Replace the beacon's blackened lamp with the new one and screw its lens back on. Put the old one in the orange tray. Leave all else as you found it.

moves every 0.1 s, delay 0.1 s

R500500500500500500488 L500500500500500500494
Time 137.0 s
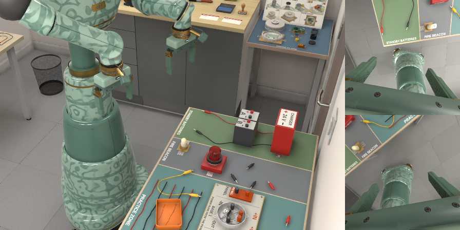C538 R456696516500600499431500427110e403598493 L509696576499600500431499427110e466650633

R500499500 L500499499500505500500
R500497499500501500489 L499498498500513500489
R500495497500502500500 L499495495500526500500
R500492495500503500488 L499493490500540500483
R500489493500503500500 L498491486500548500500
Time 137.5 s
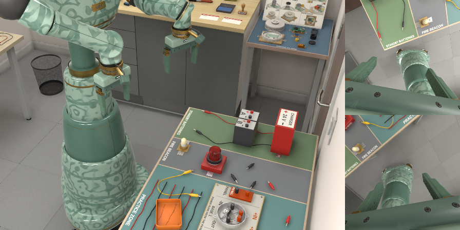C538 R456695515500600499430500429075e402598493 L509695574500600500414499449110e469650634

R499486491500504500488 L498489482500551500486
R499484489500504500500 L497487478501552500500
R499483487500503500488 L497485475501552500494
R499483487500503500500 L496484473500552501500
R500482486500504500494 L497484473500551501497
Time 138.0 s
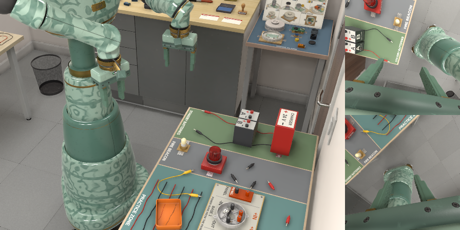C538 R456687509500600499426500433050e399593490 L508688562500600501409500542082e481646630

R500482487500504501500 L497485473500551501500
R500482487500504500500 L497484473499552500500
R499482486500504500500 L497484472499552500500
R499482486500503500500 L496484472500552500500
R499484486500503500500 L496485472500552501500
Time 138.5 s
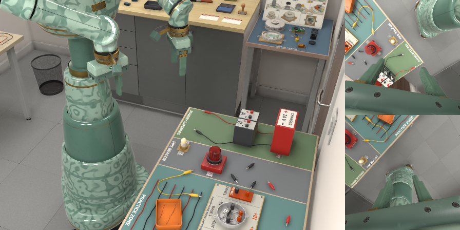C538 R456677502500600500421500439044e395587487 L506680548500600501482500598079e492637619

R499486486501504500500 L497487473500552501500
R500488487500504500500 L497490475499552501500
R500491489500503500500 L497492477499552500500
R500494491500503501500 L498495481500552500500
R500497493500504501500 L498497485500551500500
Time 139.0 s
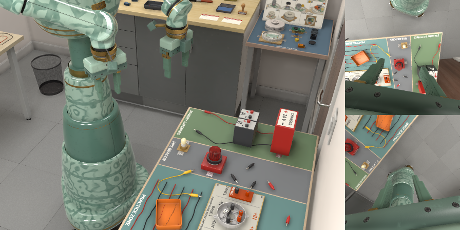C538 R455671495500600500417500444044e392583486 L504675534500600500571500570079e497626607

R500499495500503500500 L499498490499543500500
R500500497500502500500 L499499494499530500500
L499499497500517500500
hold
hold
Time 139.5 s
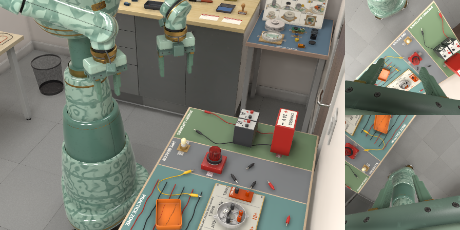C538 R455671492500600500415500447044e392582486 L503674530500600500598500520079e497621602

hold
B501499501
B504498503
L500500500 B508497506
B511495510
R501500499 B515493513
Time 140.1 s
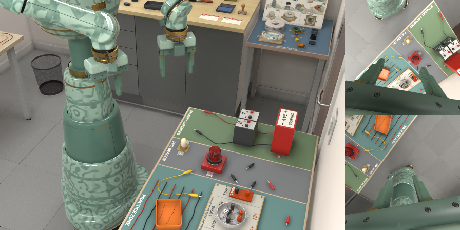C538 R457671492500600500415500447044e394582484 L504674529500600500598500521079e498621601

B518491516
B520490518
B522489520
B525489521
B526489522
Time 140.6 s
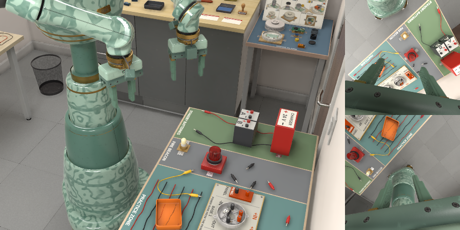C538 R468671484500600500419500442044e405582473 L513674525500600500596500527079e502621596

B526488522
B526488523
B526488522
B524489521
B523489519
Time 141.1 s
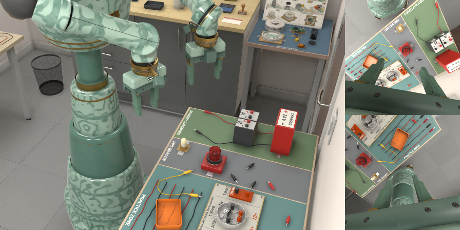C538 R485671475500600500424500435044e423582459 L527674519500600500594500535079e510621590

B521490518
R499499501 B518492516
B514493513
B511495509
B508496506
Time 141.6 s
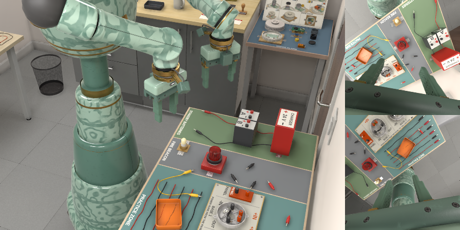C538 R498671469499600500428500430044e437582449 L537675516500600500591500541079e515621585

hold
hold
hold
hold
hold
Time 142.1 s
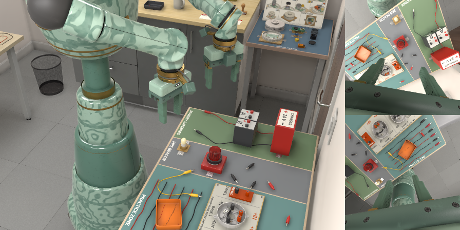C538 R500671468500600500429500430044e439582447 L538674515500600500591500541079e516621584

hold
hold
R499503501e500503500 L499503501e501503500
R499507501e500508500 L499507501e501507500
R500512500e500513500 L500512500e502512500
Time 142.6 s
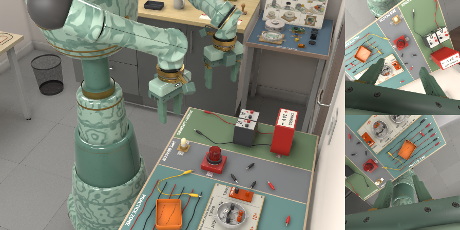C538 R500671468500600500429500430044e439583447 L538675515500600500591500541079e516622584

R500517500e500517499 L500517500e502517500
R500521500e501521500 L500521500e501521501
R500524500e501523500 L500524500e501522500
R500525501e501524500 L500525500e501522500
R499524501e501523500 L500524500e501522500
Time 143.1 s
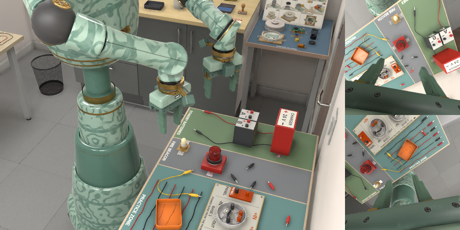C538 R500681468500600500429500430044e440592447 L538685515500600500591500541079e517631585

R499522500e501522499 L500522500e502521501
R499521500e500521499 L500521501e502521501
R500519500e501520499 L499519501e502521501
R500518501e501519499 L499518501e502521500
R500518501e500519498 L500518500e502520500
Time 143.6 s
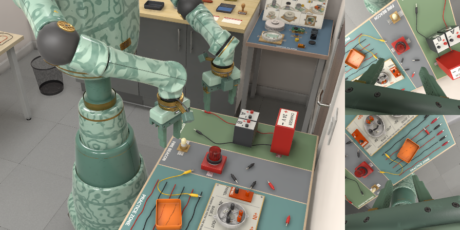C538 R500694468500600500429500430044e440604447 L538697515500600500591500542079e518642585

R499520500e501521499 L500520500e502520500
R499520500e501520499 L500520500e502520500
R500519500e501520498 L500519500e502520500
R500518500e501519498 L500518501e503520501
R500518500e501519498 L499519501e503521501
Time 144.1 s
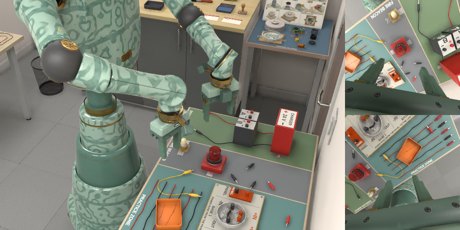C538 R500704468500600500429500430044e440615446 L538708515500600500591500541079e519653585

R500518500e501519498 L499518500e503521500
R499519500e501520498 L499519500e503521500
R499519500e501520498 L500519500e503521500
R500519501e501520498 L500519500e504521500
R500520501e501521498 L500520500e504522501
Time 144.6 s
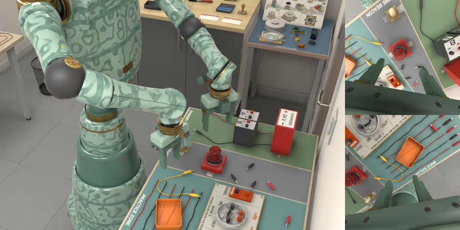C538 R500715468500600500429500430044e441625445 L538718515500600500591500541079e520665586

R500520500e501521497 L500521501e504522501
R499520500e501521497 L500520501e504522501
R500519501e501520497 L500518500e505521501
R500519500e501520497 L499519500e506521501
R500517500e501520496 L499518500e507521501
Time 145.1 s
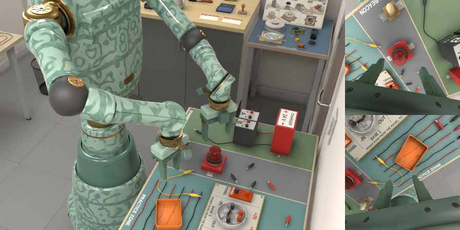C538 R500725468500600500429500430044e441636443 L538729515500600500591500541079e522676586

R499514500e500518495 L500514500e508520501
R499509500e500512497 L500508500e506513501
Re500506499 L500503501e504504501
R500500501
hold
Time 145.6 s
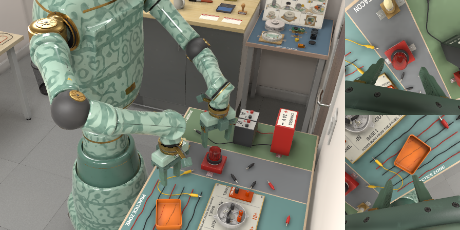C538 R500732468500600500429500430044e441644442 L539735515500600500591500542079e526684587

hold
hold
L499503499500502500500
L499506498500505500500
L499511496500510500500
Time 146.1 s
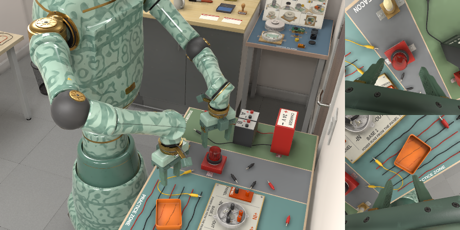C538 R500732468500600500429500430044e441644442 L538736515500600500591500540079e526684587

L499515494500513500492
L499520495500516500500
L499522497500517500495
L499522499499515500500
L500519500499513500500
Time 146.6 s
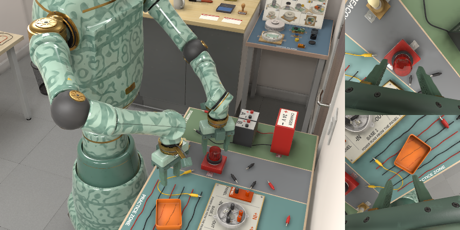C538 R500732468500600500429500430044e441644442 L538745513500600501599500517066e523685583

L500515500500511500500
L500512500500509500500
L499507500500505500500
L500502501
hold
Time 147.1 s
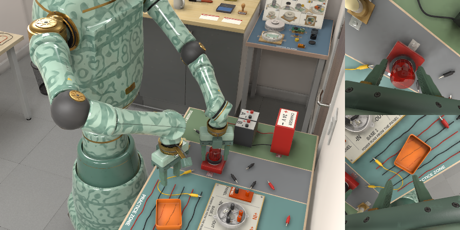C538 R500732468500600500429500430044e441644442 L538752512500600500600500498066e521685582

hold
L499499500499500500460
L499500500500500500460
L500500501500500500460
L499500501500500500490
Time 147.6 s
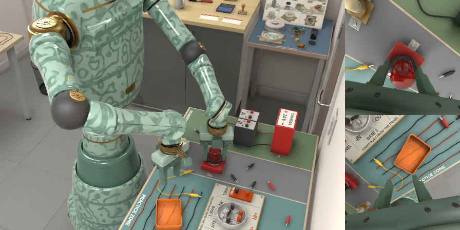C538 R500732468500600500429500430044e441644442 L538752512500600500600500498054e521685582

L499500501500499500490
L499500500500494500490
L500500500500487500500
L500500500500470500500
L499500500500454500500
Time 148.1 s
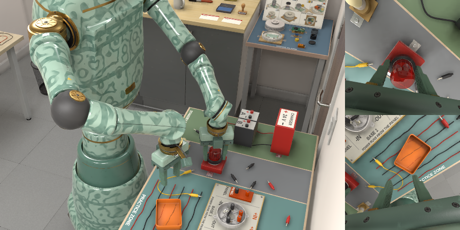C538 R500732468500600500429500430044e441644442 L538752512500600500600500508054e521686582

L499499500500446500500
L499499500500445500500
L499499500500445499500
L499499500500445499500
L499499500500445499500
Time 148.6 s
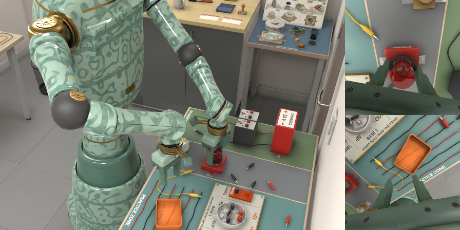C538 R500732468500600500429500430044e441644442 L538752513500600500552500585054e518688582

L499499500500445499500
L499499500500445500500
L499499500499445500500
L499499499499445500500
L499499499499445499500
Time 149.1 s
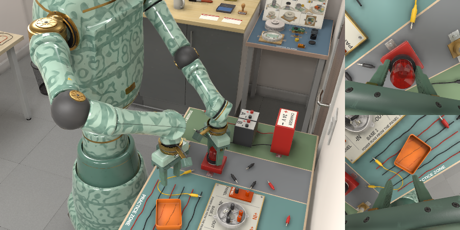C538 R500732468500600500429500430044e441644442 L538752513500600500455500589054e515690581

L499499499499445499500
L499499499499445499500
L499499499499445499500
L499499499499444499500
L499499499500445499500
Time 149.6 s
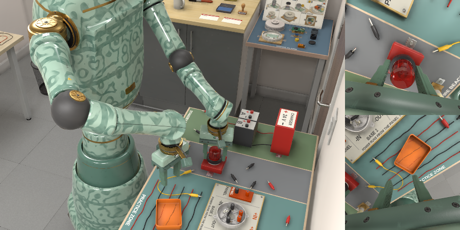C538 R500732468500600500429500430044e441644442 L538752513499600500400499508054e510692579

L499499499500445498500
L499499499500445498500
L499499499500445498500e490502495
L499499499500445499500e494501496
L499499499501445499500e496500496
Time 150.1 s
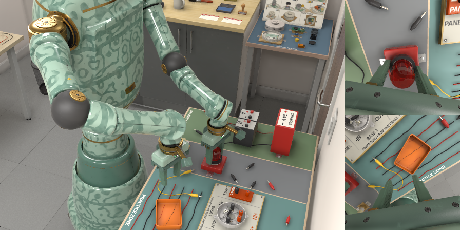C538 R500732468500600500429500430044e441644442 L538752513499600499442499419054e503694577

L500499499501445499500e499499498
L500499499501445499500e501498499
L500499499501445499500e499498498
L499499499501447500500e499499498
L499499499500456500500
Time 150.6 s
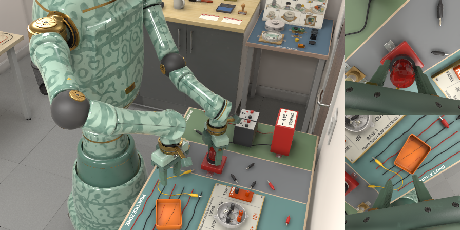C538 R500732468500600500429500430044e441644442 L538752513500600499539499408054e502694576

L499499500500469500500
L499499500500483500500
hold
hold
L499499500500501500510
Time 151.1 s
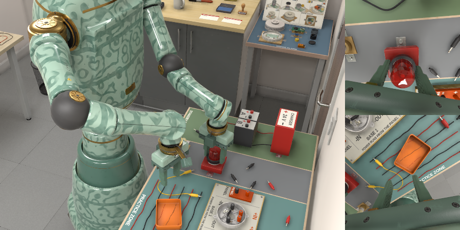C538 R500732468500600500429500430044e441644442 L538752513500600500578500438054e501695575

L499499500500501500509
hold
hold
L500499500500503500500
L500500500500517500500e508497503
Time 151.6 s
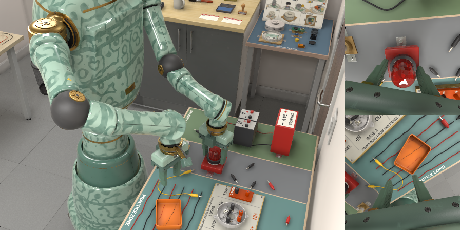C538 R500732468500600500429500430044e441644442 L538752513500600500578500437063e500695575

L500500500500532500500
L501500501501544500500
L500501501501550501500
L500500501500552501500
L500500501500553501500
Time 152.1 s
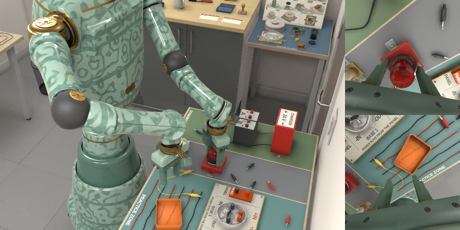C538 R500732468500600500429500430044e441644442 L538752513500600500528500404063e505693577

L500499500500553500500e513498507
L500499500500553500500
L500500501500553501500
L500499500500553501500
L499500500500552500500
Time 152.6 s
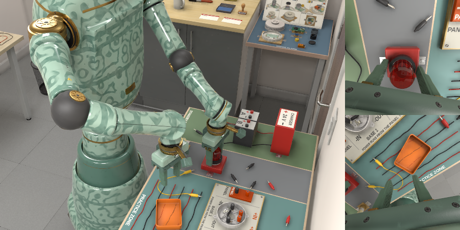C538 R500732468500600500429500430044e441644442 L538752513500600500435500424063e511692580

L499500500500553500500
L500499501501553500500
L500499501501553500500
L500499500500553501500
L500500500500553501500
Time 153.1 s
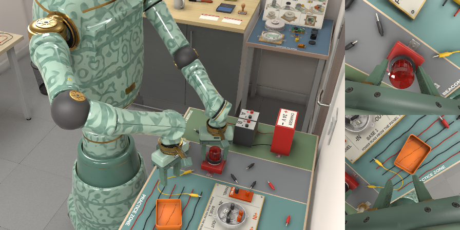C538 R500732468500600500429500430044e441644442 L538752513500600500401500512063e515690581

L500500500500553500500
L500499500500552500500
L500499500500553500500
L500500501500553500500
L500499500500553500500
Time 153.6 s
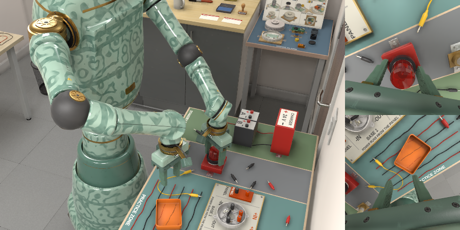C538 R500732468500600500429500430044e441644442 L538752512500600500455500589063e519688582

L500499500500553500500
L499500500501553501500
L499500500501553500500
L500499500500553500500
L500499501500553501500
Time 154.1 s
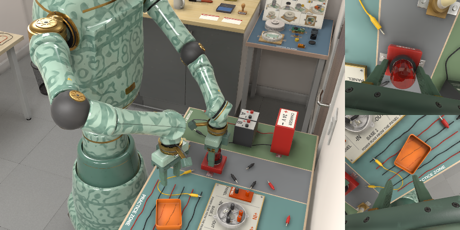C538 R500732468500600500429500430044e441644442 L538752512500600500549500587063e521686582

L500499501500553501500
L500500500500552500500
L500500500500545500500
L499500500500535500500
L499499500500520500500
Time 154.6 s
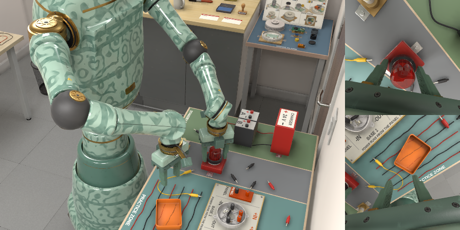C538 R500732468500600500429500430044e441644442 L538752513500600500599500512063e523684582

hold
L500499500500501500500
hold
hold
L500500501500500500493
hold
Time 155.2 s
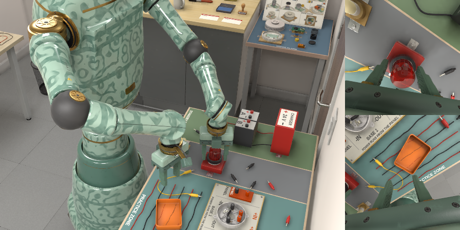C538 R500732468500600500429500430044e441644442 L538752512500600500600500493063e523684582

L499500500500500500493
L499499500500500500493
L500499500500497500500
L500499500500486500500
L500499500500473500500
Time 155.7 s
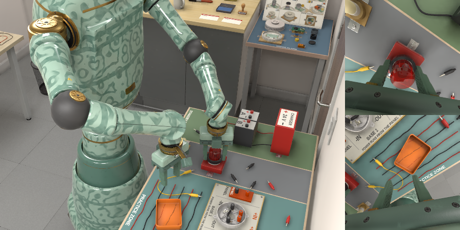C538 R500732468500600500429500430044e441644442 L538752513500600500600500495054e523684583

L500498500499460500500
L499498500499452500500e500500501
L499497500500449500500
L499497500500448500500
L499497500500448499500
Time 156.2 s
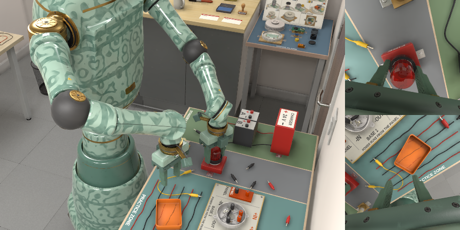C538 R500732468500600500429500430044e441644442 L538752513500600500578500563054e522684582

L499496500500448499500
L499496500500448499500
L499496500500448499500
L499496500500448499500
L499496500500448499500
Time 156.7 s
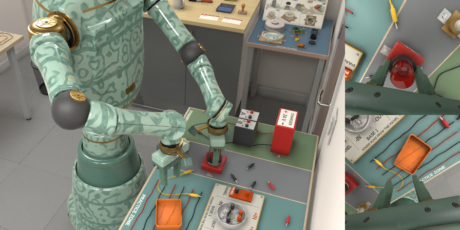C538 R500732468499600500429500430044e441644442 L538752513500600500492500600054e520686582

L499496500500448500500
L499496500499448500500
L499496500499448499500
L499496500499448499500
L499496500499448499500
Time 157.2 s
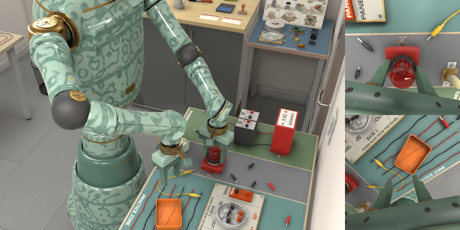C538 R500732468499600500429500430044e441644442 L538752513500600500413500550054e517689582

L499496500499448499500
L499496500499449499500
L499496500500449499500e495504499
L499496500500448499500e495503498
L499496500500448499500
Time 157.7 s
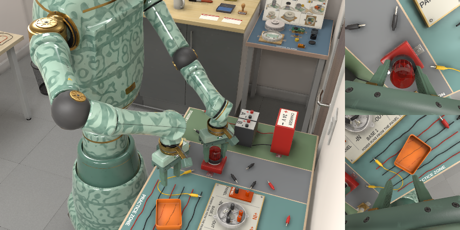C538 R500732468499600500429500430044e441644442 L538752513499600500409499458054e514691581

L499496500500448499500
L500496500500448499500
L500496500500448499500
L500496500500448499500
L499496500501448499500
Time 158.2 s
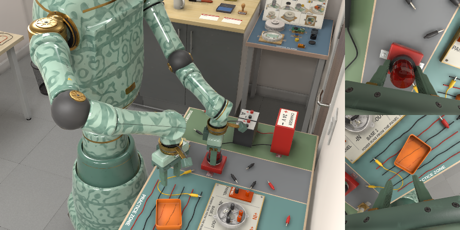C538 R500732468500600500429500430044e441644442 L538752513499600499484499401054e508693579

L499496500501448499500e490502494
L499496500500448499500e491501494
L499499501500450500500e490501494
L500500500500458500500
L500500501500470500500
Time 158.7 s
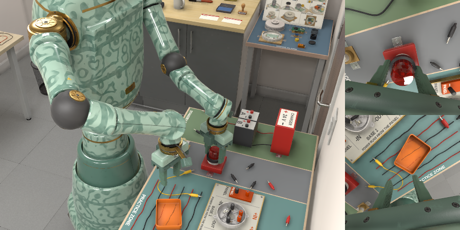C538 R500732468500600500429500430044e441644442 L538751513500600500571500430054e503694576

L499500501500484499500
hold
hold
L500499500500500500500
hold
L500500500
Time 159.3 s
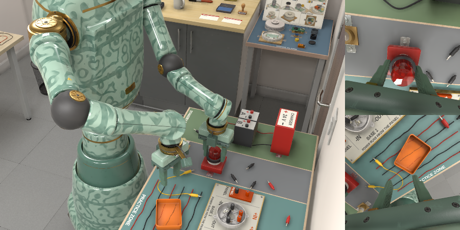C538 R500732468500600500429500430044e441644442 L538751513500600500588500453054e500694575

L500502500
L500503500500500500510
hold
hold
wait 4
L499496501
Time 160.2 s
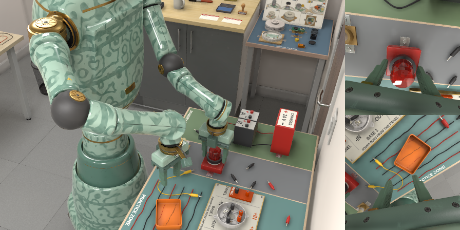C538 R500732468500600500429500430044e441644442 L538752513500600500588500453064e501694575

L499492501500502500500e504501503
L499491500500513500500e510500506
L500493500500525500500
L500495500500534501500
L500496501500539500484
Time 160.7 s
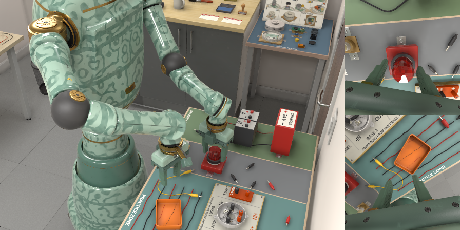C538 R500732468500600500429500430044e441644442 L538749513500600500574500432064e503694577

L500498501500539500500
L500500500501534500500
L500500500501520500500
hold
hold
